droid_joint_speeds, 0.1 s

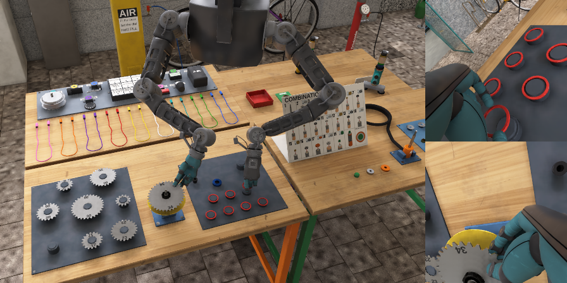R joints 51 13 -75 78 14 -87 -100, 625 -91 116, 89 -36 -27, -30 -3 -95, 0, tips 15 40 123, 23 55 124, 6 53 125, -11 43 56. L joints 46 49 -83 108 15 -63 81, 498 185 39, 1 0 -100, -100 -9 -1, 23, tips 17 -21 107, 17 -73 108, 6 -45 62, -10 -44 56. Torso joints 459. Base. Camera 1690 255 1303, -74 -14 -65, -20 98 2

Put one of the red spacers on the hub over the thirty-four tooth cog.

[-0.10, 0.19, 0.45, 0.15, 0.65, 0.26, -0.18, 0.95, 0.000, 0.000, 0.000, 0.001, 0.015, 0.002, 0.003, 0.016, 0.002, 0.000, 0.000, 0.000, 0.00, 0.01, 0.00, 0.01, 0.00, 0.00, 0.00, 0.92, 0.000, 0.000, 0.000, 0.000, 0.000, 0.000, 0.000, 0.000, 0.000, 0.000, 0.000, 0.000, 0.000, 0.000, 0.000, 0.00]
